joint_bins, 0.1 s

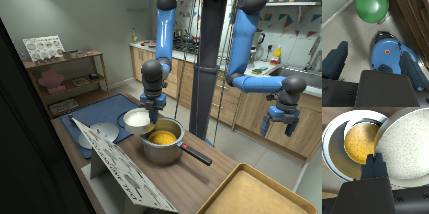R joints -22 31 82 -1 -114 11, 566 -20 200, 0 -2 -100, 19 -98 2, 3. L joints 46 -4 118 0 -110 -20, 311 452 131, 5 5 -100, 44 -90 -2, 94. Torso joints 801. Base. Camera 1031 291 620, -73 -43 -54, -50 87 -2

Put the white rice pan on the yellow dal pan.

119 129 125 128 130 137 0 128 128 128 128 128 128 255 128 128 128 128
